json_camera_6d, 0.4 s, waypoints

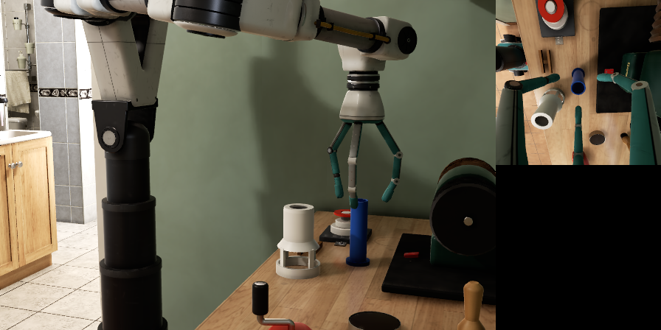R 213 61 1184, 0 99 16, 62 13 -77, 87, tips 0 -50 200, 43 25 199, -43 25 199. Camera 384, 0 -99 -16
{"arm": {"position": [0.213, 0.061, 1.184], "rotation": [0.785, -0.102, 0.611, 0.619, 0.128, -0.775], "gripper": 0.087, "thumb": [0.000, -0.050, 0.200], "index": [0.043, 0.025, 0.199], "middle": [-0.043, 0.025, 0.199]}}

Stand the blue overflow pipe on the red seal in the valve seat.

{"arm": {"position": [0.213, 0.122, 1.194], "rotation": [0.784, -0.102, 0.612, 0.621, 0.128, -0.774], "gripper": 0.050, "thumb": [0.000, -0.030, 0.200], "index": [0.027, 0.015, 0.199], "middle": [-0.026, 0.015, 0.199]}}
